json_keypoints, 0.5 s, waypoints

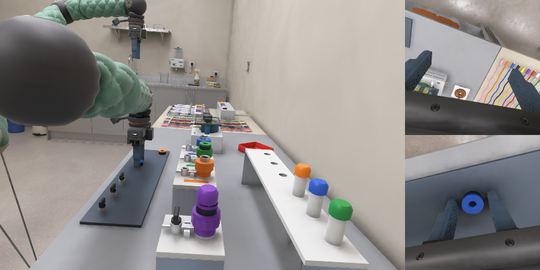R 614 9 23, 0 0 -100, 13 99 0, 43. L 557 416 367, 0 0 -100, 0 100 0, 110. Base. Camera 701 -783 335, 15 95 -26, 99 -13 7
{"right": {"points": [614.7, 9.4, 142.6, 610.4, -22.2, 22.7, 618.6, 40.3, 22.5]}, "left": {"points": [557.2, 416.4, 486.9, 557.0, 481.4, 366.9, 557.1, 351.4, 367.0]}, "base": [0.0, 0.0, 0.000]}

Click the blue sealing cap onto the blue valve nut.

{"right": {"points": [614.9, 9.0, 143.3, 613.3, -2.4, 23.3, 616.4, 20.4, 23.3]}, "left": {"points": [556.7, 416.7, 487.3, 556.5, 481.6, 367.3, 556.5, 351.6, 367.4]}, "base": [0.0, -0.1, 0.000]}
